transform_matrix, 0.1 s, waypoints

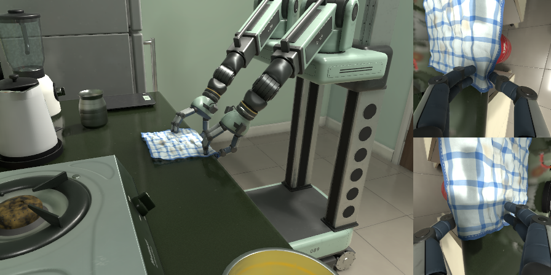R 557 161 -8, 64 23 -73, 75 0 66, 76, tips 0 -47 145, 12 46 146, -12 46 147. L 524 327 3, 56 -19 -81, -82 0 -57, 24, tips 0 20 145, 12 -18 146, -12 -24 146. Camera 861 1181 462, -32 -86 -41, -94 35 0
right matrix: -0.150 0.752 0.642 0.557 0.974 0.002 0.226 0.161 0.168 0.659 -0.733 -0.008; gripper: 0.076; thumb: 0.000 -0.047 0.145; index: 0.012 0.046 0.146; middle: -0.012 0.046 0.147
left matrix: -0.108 -0.821 0.560 0.524 -0.982 0.000 -0.190 0.327 0.156 -0.570 -0.807 0.003; gripper: 0.024; thumb: 0.000 0.020 0.145; index: 0.012 -0.018 0.146; middle: -0.012 -0.024 0.146

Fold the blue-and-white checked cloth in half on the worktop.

right matrix: -0.145 0.753 0.641 0.551 0.976 0.001 0.220 0.161 0.164 0.658 -0.735 -0.001; middle: -0.012 0.047 0.147
left matrix: -0.108 -0.826 0.554 0.525 -0.982 0.000 -0.191 0.327 0.158 -0.564 -0.810 0.002; middle: -0.012 -0.022 0.147
